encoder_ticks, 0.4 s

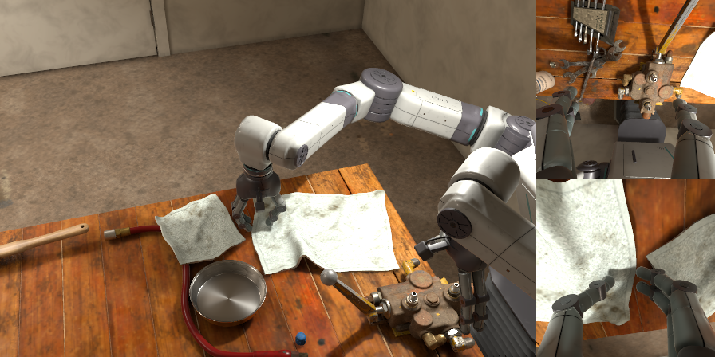R joints 129 35 -89 77 99 -101 52, 773 -252 890, 0 0 -100, 99 -15 0, 29, tips 0 -24 145, 12 22 146, -12 22 146. L joints 159 36 -101 87 -55 107 -37, 550 130 1063, 0 0 -100, 0 -100 0, 126, tips 0 75 145, 12 -74 147, -12 -74 147. Torso joints 53. Camera 994 623 1853, -20 -71 -68, -96 27 0
3521,2448,1031,2924,3178,895,2636,29,0,-24,145,12,22,146,-12,22,146,3854,2458,902,3038,1418,3266,1626,126,0,75,145,12,-74,147,-12,-74,147,53

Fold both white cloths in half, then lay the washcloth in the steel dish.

3508,2457,1030,2940,3170,911,2641,29,0,-24,145,12,22,146,-12,22,146,3854,2458,902,3038,1418,3266,1626,126,0,75,145,12,-74,147,-12,-74,147,53
